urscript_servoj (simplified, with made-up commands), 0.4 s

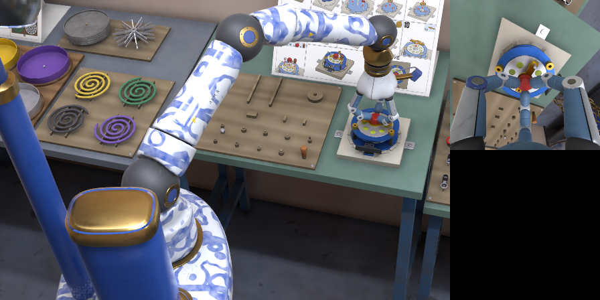R joints 31 58 -40 67 36 67 130, 427 -464 70, 1 -1 -100, -93 36 -1, 19, tips 0 -18 132, 15 9 133, -15 9 133. Torso joints 512. Base. Camera -878 -301 1317, 69 11 -71, 5 -99 -10
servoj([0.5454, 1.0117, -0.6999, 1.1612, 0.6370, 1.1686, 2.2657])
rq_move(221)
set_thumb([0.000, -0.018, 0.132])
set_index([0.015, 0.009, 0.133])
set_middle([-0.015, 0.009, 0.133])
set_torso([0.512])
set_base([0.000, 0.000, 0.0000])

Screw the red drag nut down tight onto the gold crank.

servoj([0.5308, 1.0275, -0.7408, 1.1570, 0.6790, 1.1865, 2.5130])
rq_move(215)
set_thumb([0.000, -0.020, 0.132])
set_index([0.016, 0.010, 0.133])
set_middle([-0.016, 0.009, 0.133])
